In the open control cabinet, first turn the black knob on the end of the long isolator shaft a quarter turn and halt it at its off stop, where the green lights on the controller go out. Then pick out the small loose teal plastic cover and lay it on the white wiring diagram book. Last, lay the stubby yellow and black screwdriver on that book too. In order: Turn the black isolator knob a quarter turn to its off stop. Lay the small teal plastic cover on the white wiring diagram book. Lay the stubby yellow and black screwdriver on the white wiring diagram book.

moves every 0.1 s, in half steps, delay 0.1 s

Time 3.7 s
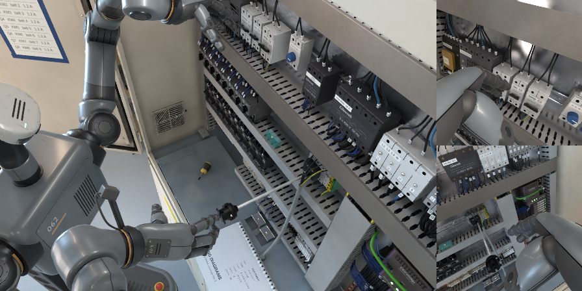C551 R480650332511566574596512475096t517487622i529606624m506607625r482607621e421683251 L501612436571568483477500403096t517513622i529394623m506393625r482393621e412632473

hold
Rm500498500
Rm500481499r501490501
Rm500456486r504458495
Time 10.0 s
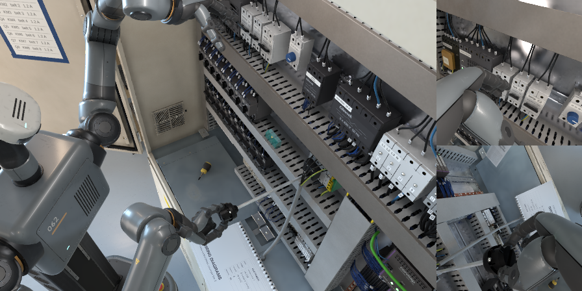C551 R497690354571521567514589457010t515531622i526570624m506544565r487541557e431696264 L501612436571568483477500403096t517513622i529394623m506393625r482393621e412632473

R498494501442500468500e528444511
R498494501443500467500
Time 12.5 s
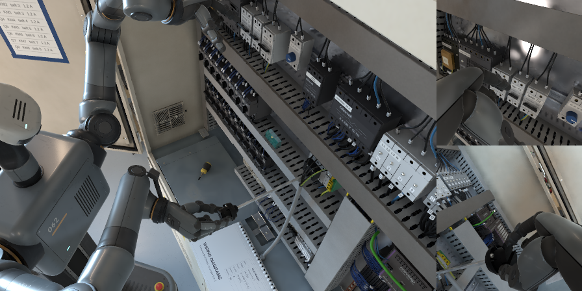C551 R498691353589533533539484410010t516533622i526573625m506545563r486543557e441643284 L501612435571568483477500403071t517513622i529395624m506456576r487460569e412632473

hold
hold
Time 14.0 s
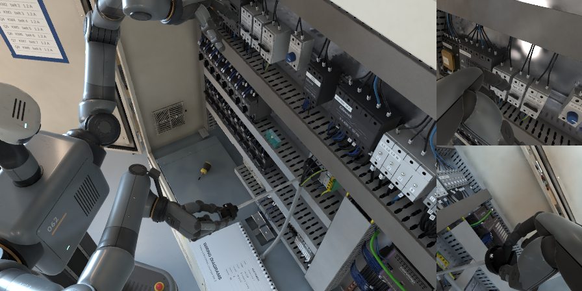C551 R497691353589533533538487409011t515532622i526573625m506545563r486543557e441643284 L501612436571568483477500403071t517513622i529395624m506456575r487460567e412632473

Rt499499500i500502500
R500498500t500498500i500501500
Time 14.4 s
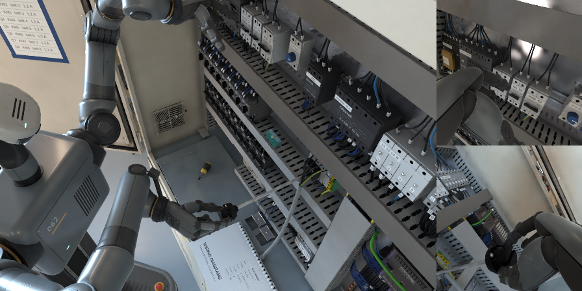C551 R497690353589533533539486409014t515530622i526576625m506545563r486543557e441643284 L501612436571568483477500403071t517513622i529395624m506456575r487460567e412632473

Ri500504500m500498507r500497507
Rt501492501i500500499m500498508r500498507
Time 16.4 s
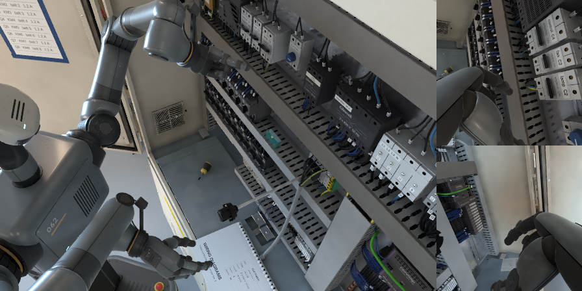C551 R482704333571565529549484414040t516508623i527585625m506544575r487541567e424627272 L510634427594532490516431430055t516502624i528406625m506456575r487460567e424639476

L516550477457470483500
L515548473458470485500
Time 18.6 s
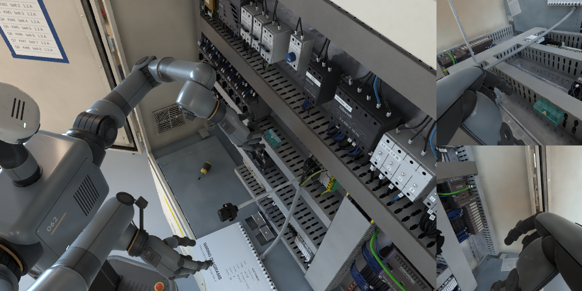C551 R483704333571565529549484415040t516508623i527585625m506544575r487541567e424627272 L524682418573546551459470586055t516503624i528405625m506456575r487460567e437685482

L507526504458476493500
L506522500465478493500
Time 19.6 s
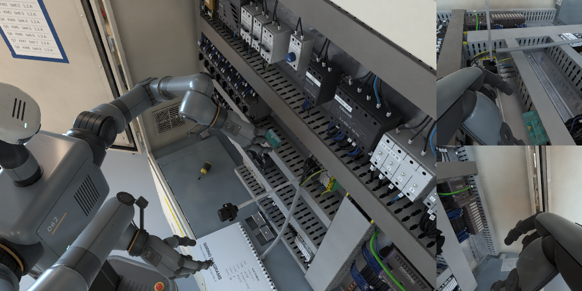C551 R483704333571565529549484414040t516508623i527585625m506544575r487541567e424628272 L526689419565559547440503580055t516503624i528405625m506456575r487460567e435698480

L503502505500502500500t500498500i500501500
L507504512500506500500t501494501i500505501m500500499r500500499
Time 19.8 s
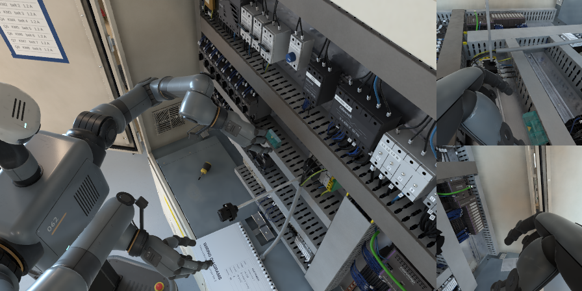C551 R483704333571565529549484414040t516508623i527585625m506544575r487541567e424628272 L526689419566559547440503580055t516502624i528405625m506456575r487460567e435699480

L519514523500508500500t500498500i500502500m500501500r500500499
L532526535500510500500t500496500i500504500m500501500r500500499
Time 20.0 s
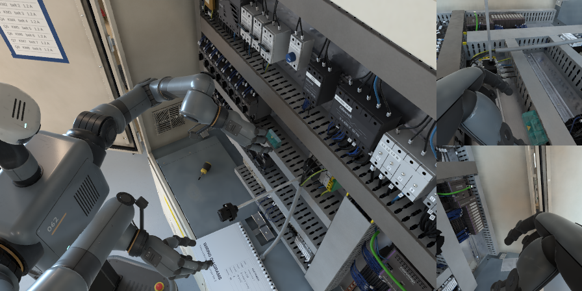C551 R483704333571565529549484414040t516508623i527585625m506544575r487541567e424628272 L527690420567559545442503581051t517499624i528408626m506456575r487460567e433700480

L539534535500508500500m500500501r500500501
L540534529t500497500i500503500m500499500r500500501
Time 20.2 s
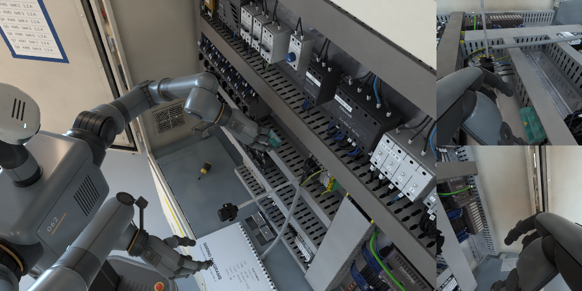C551 R483704333571565529549484414040t516508623i527585625m506544575r487541567e424628272 L530693423568559543444503583049t517498624i528409625m506457575r487460566e432702480

L532528521500502500500t500497500i500502500r500500501
L524520512t500493500i499507500m500500497r500500498
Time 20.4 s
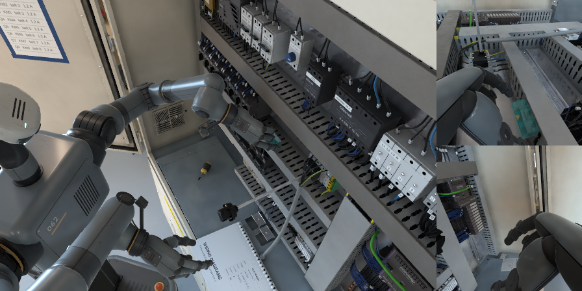C551 R483704333571565529549484415040t516508623i527585625m506544575r487541567e424628272 L535697427568559542446503584046t517496624i527411625m506456575r487460567e431704479

L513510507t500496500i500503500m500501500r500500499
Lt500492500i499508500m500500501
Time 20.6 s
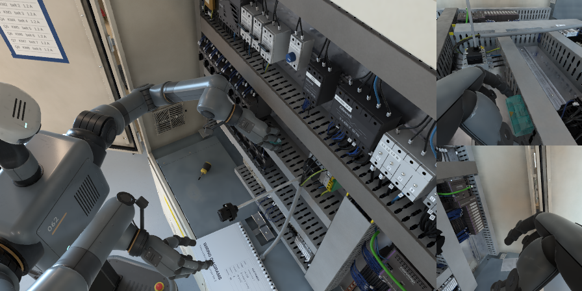C551 R483704333571565529549484414040t516508623i527585625m506544575r487541567e424628272 L537699428569559542446503584041t517493624i527415625m506456574r487460566e431705479

L500500500t500491500i499511500r500500501
Lt500491500
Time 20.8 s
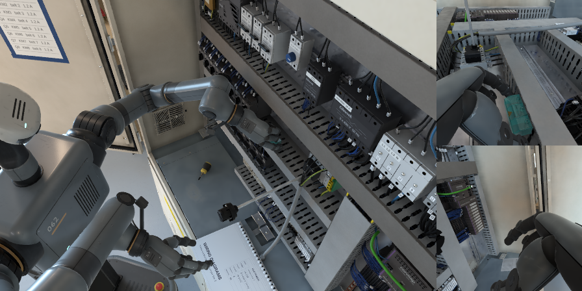C551 R483704333571565529549484414040t516508623i527585625m506544575r487541567e424628272 L538699429569559542446503584038t517491624i527416625m506457575r487460566e431705479

Lt500501500i500501500
Lt501495500i500505499m500500498r500500498
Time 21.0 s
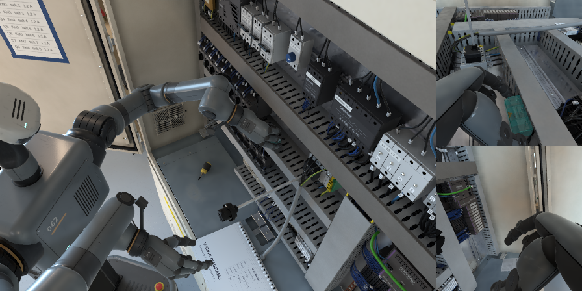C551 R483704333571565529549484414040t516508623i527585625m506544575r487541567e424628272 L538699429569559542446503584035t516489624i527419626m506456575r487460566e431705479

Lt501489499i499510498m500500497r500500497
Lt501488499i499511498
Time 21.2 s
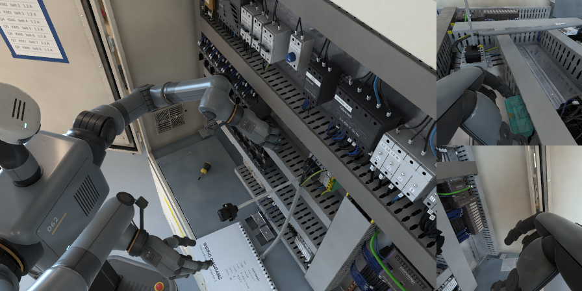C551 R483704333571565529549484414040t516508623i527585625m506544575r487541567e424628272 L538699428569559542446503584036t516490624i527420625m506456574r487460566e431705479

Lt502486498i499513498m500500497r500500497
Lm500500497r500500497
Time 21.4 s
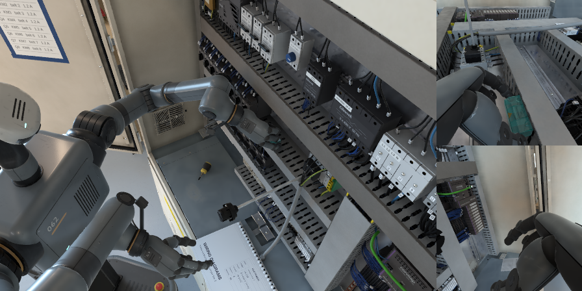C551 R483704333571565529549484414040t516508623i527585625m506544575r487541567e424628272 L538699429569559542446503584035t516489624i527420625m506456573r487460564e431705479

Lt502486499m500500497
Lm500500497r500500497
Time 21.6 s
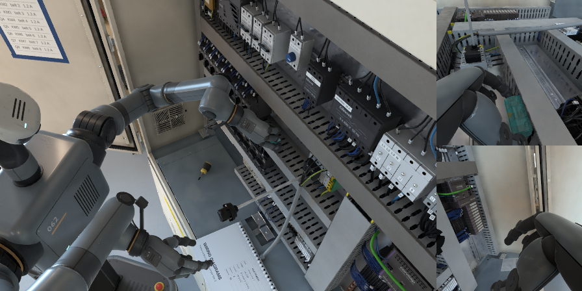C551 R483704333571565529549484414040t516508623i527585625m506544575r487541567e424628272 L538699429569559542446503584034t516489623i527420625m506456570r487460561e431705479

hold
L496494499t503486499m500500497r500499497
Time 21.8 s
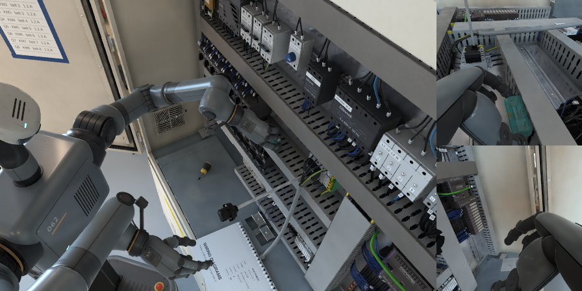C551 R483704333571565529549484414040t516508623i527585625m506544575r487541567e424628272 L538699429569559542446503584034t516488624i527420625m506456568r487460560e431705479

L491484496
L483482487500504500500m500500497r500499498
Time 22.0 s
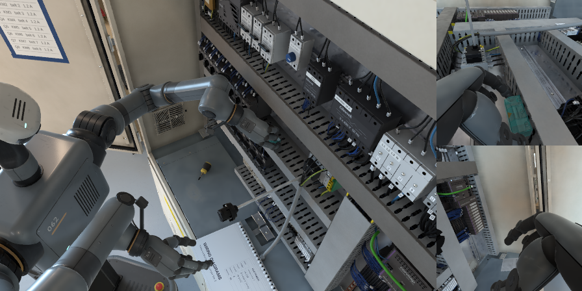C551 R483704333571565529549484414040t516508623i527585625m506544575r487541567e424628272 L537698428569559542446503584034t516489624i527420625m506456567r487459558e431704479

L474484481501510498500e490494506
L467486475501514498500m500500497r500499499
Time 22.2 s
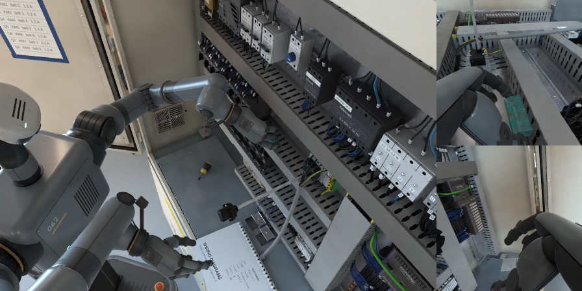C551 R483704333571565529549484414040t516508623i527585625m506544575r487541567e424628272 L535697427570559540448503585034t516489624i527420625m506456566r487459558e431704479

L462488470500516500500
L465492474500514500500
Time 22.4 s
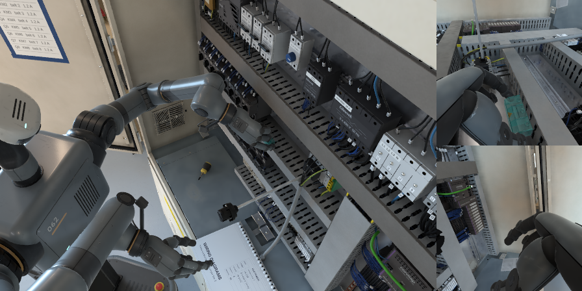C551 R483704333571565529549484415040t516508623i527585625m506544575r487541567e424628272 L530695423573559535454503589034t516489624i527420625m506456564r487458557e428704480

L474498481500510500500
L484502490500506500500
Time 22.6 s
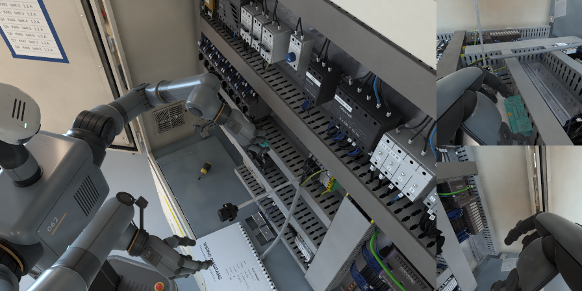C551 R483704333571565529549484415040t516508623i527585625m506544575r487541567e424628272 L527694420574559532458503591034t516489624i527420625m506456563r487458557e427705480

hold
hold
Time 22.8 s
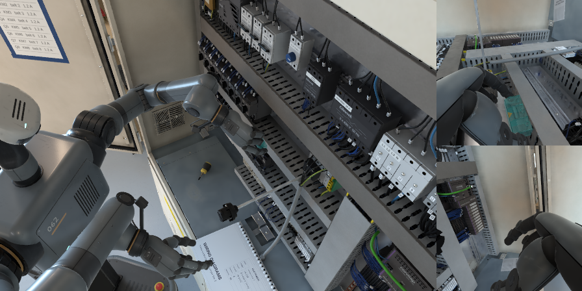C551 R483704333571565529549484414040t516508623i527585625m506544575r487541567e424628272 L526695420575559531459503591034t516489624i527420625m506456563r487458557e426706480

L501502498
L498518491499506502500
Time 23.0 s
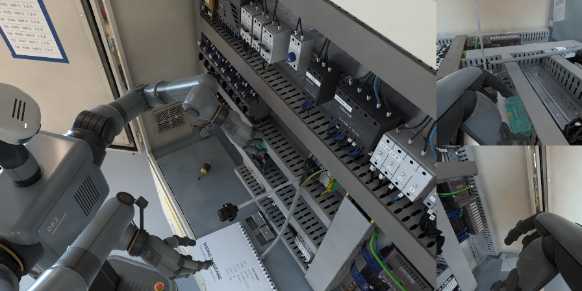C551 R483704333571565529549484414040t516508623i527585625m506544575r487541567e424628272 L527695420575559531459503591034t516489624i527420625m506456563r487458557e426706480

L494536484499510502500
L492558475499516502500
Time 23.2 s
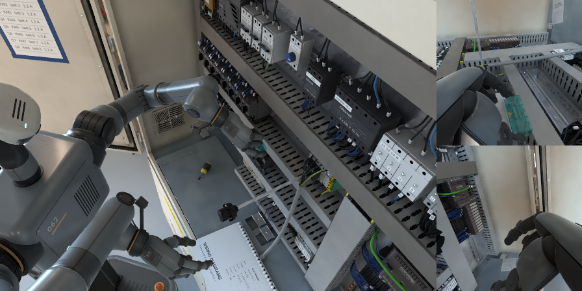C551 R483704333571565529549484414040t516508623i527585625m506544575r487541567e424628272 L526697419575559529462503592034t516489624i527420625m506456563r487458557e426706480

L490574466499520504500
L489588462497522503500e471526492
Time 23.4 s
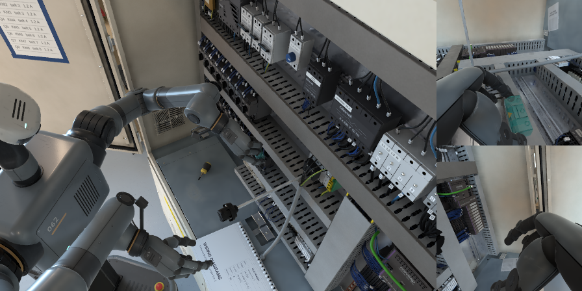C551 R483704333571565529549484414040t516508623i527585625m506544575r487541567e424628272 L525707414576561523469503595034t516489624i527420625m506456563r487458557e423711479

L488598458497524503500
L487604453497524503500
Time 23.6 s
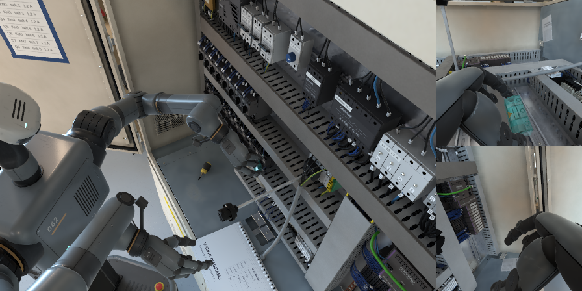C551 R483704333571565529549484414040t516508623i527585625m506544575r487541567e424628272 L524718410577562515478503597034t516489624i527420625m506456563r487458557e419713478

L485602453497522503500
L483602452497522503500
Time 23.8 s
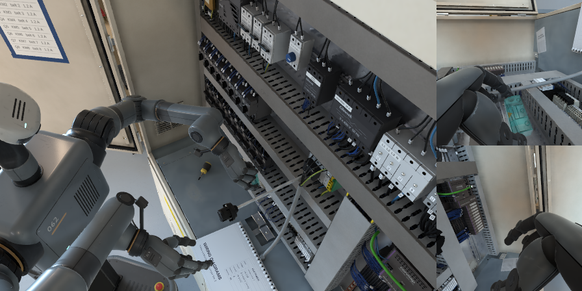C551 R483704333571565529549484414040t516508623i527585625m506544575r487541567e424628272 L522729404577563508486504599034t516489624i527420625m506456563r487458557e417717476

L483600452498520501500
L483602452499518502500
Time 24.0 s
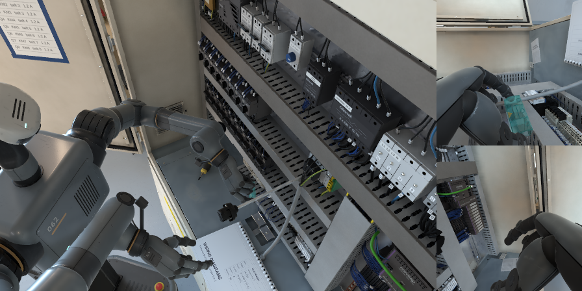C551 R483704333571565529549484414040t516508623i527585625m506544575r487541567e424628272 L521738400577564503492505600034t516489624i527420625m506456563r487458557e416719475

L483600452499518502500
L482600450500518500500
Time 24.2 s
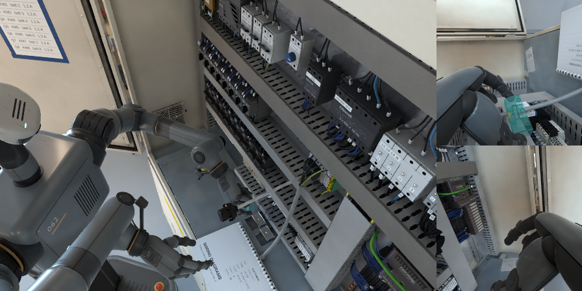C551 R483704333571565529549484414040t516508623i527585625m506544575r487541567e424628272 L519751394577564497500505600034t516489624i527420625m506456563r487458557e415724471

L482600450500516500500
L481600452499514502500
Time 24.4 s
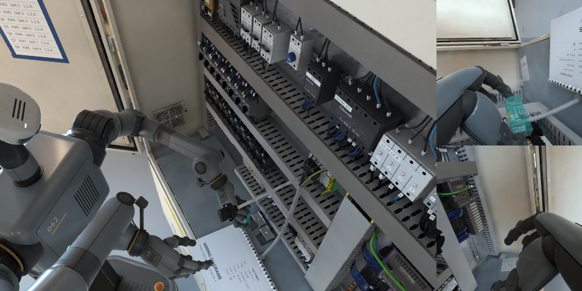C551 R483704333571565529549484414040t516508623i527585625m506544575r487541567e424628272 L517760389576564493505505600034t516489624i527420625m506456563r487458557e415726470

L481600454499514502500
L481602454502512501500
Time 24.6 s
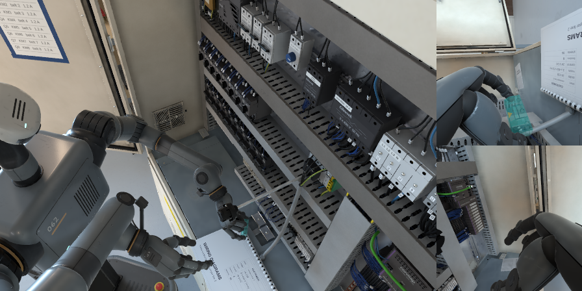C551 R483704333571565529549484414040t516508623i527585625m506544575r487541567e424628272 L515774383575565488511505599034t516489624i527420625m506456563r487458557e415732464

L482602456502510501500
L486592465502508501500
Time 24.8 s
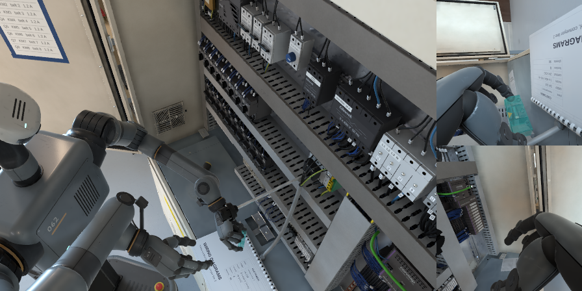C551 R483704333571565529549484414040t516508623i527585625m506544575r487541567e424628272 L513782379575565486514504599034t516489624i527420625m506456563r487458557e415734461

L490578477502506501500
L494562484502504501500
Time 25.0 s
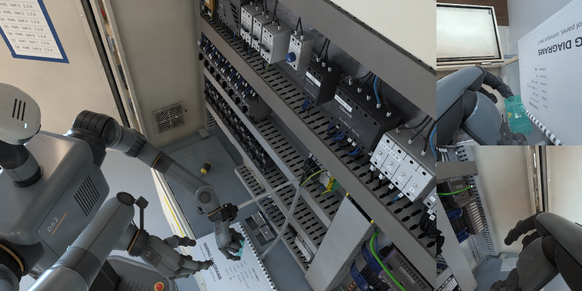C551 R483704333571565529549484414040t516508623i527585625m506544575r487541567e424628272 L512792376574565485517504598034t516489624i527420625m506456563r487458557e414738455

L496548491
L499532498
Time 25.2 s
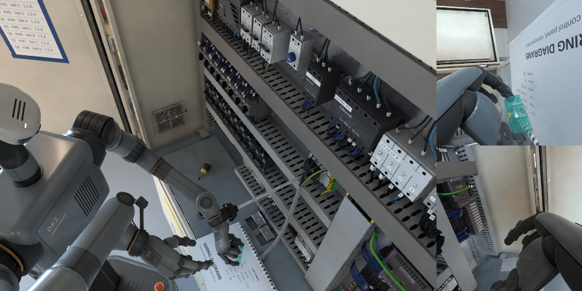C551 R483704333571565529549484414040t516508623i527585625m506544575r487541567e424628272 L511800374574566484518503598034t516489624i527420625m506456563r487458557e413741450

L500522500
L500512500
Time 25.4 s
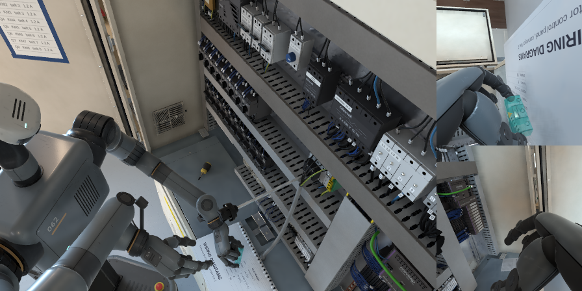C551 R483704333571565529549484414040t516508623i527585625m506544575r487541567e424628272 L511802374574566484518503598034t516489624i527420625m506456563r487458557e413742449

hold
hold
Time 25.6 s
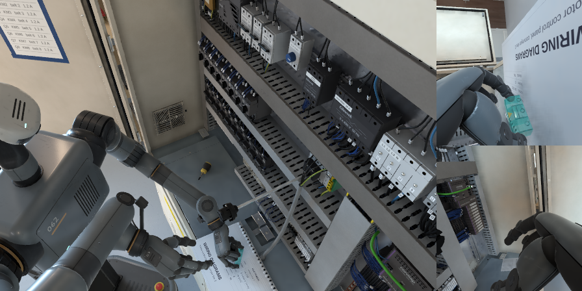C551 R483704333571565529549484414040t516508623i527585625m506544575r487541567e424628272 L511803374574566484518503598034t516489624i527420625m506456563r487458557e413742448

hold
L500502500
L500504500
L500506500
